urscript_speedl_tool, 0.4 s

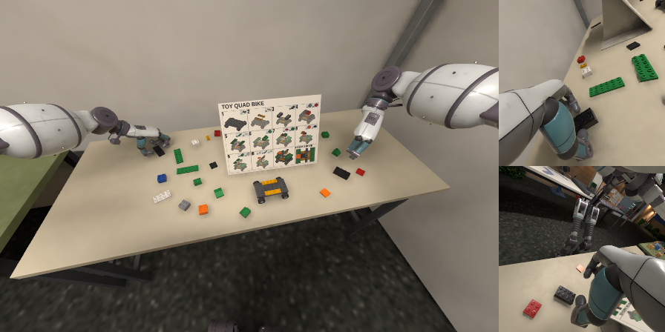R 417 478 463, 1 100 0, -62 1 -78, 26, tips 24 26 133, 25 90 135, 9 55 93. L -455 596 589, 0 100 1, -74 1 -67, 26, tips 24 -26 133, 25 -90 135, 9 -55 93. Base. Head 6 51. Camera 605, 0 77 63, 100 0 0

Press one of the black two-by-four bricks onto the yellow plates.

speedl(in_tool([0.000, 0.000, 0.000, 0.00, 0.00, 0.00]), a=5) # right
rq_move(200) # right
set_thumb([0.000, 0.000, 0.000]) # right
set_index([0.000, 0.000, 0.000]) # right
set_middle([0.000, 0.000, 0.000]) # right
speedl(in_tool([-0.001, 0.000, 0.028, 0.00, 0.00, 0.00]), a=5) # left
rq_move(200) # left
set_thumb([0.000, 0.000, 0.000]) # left
set_index([0.000, 0.000, 0.000]) # left
set_middle([0.000, 0.000, 0.003]) # left
set_base([0.000, 0.000, 0.000])
set_head([0.00, 0.00])
